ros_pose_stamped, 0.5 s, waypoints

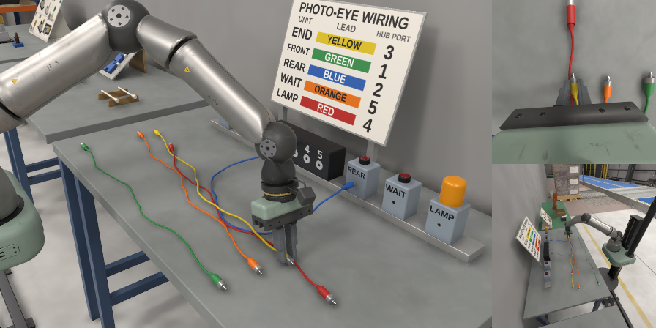R 496 -428 18, -1 -21 -98, -100 6 0, 14. Base. Camera -7 -968 573, 54 72 -44, 80 -60 0
pose: {position: {x: 0.4960, y: -0.4278, z: 0.0181}, orientation: {x: 0.683, y: -0.723, z: 0.071, w: 0.075}}
gripper: {position: 0.0138}
base: {forward: 0.0000, left: 0.0000, turn_left: 0.000}

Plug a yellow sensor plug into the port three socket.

pose: {position: {x: 0.4959, y: -0.4278, z: 0.0230}, orientation: {x: 0.689, y: -0.718, z: 0.072, w: 0.074}}
gripper: {position: 0.0000}
base: {forward: 0.0000, left: 0.0001, turn_left: 0.000}
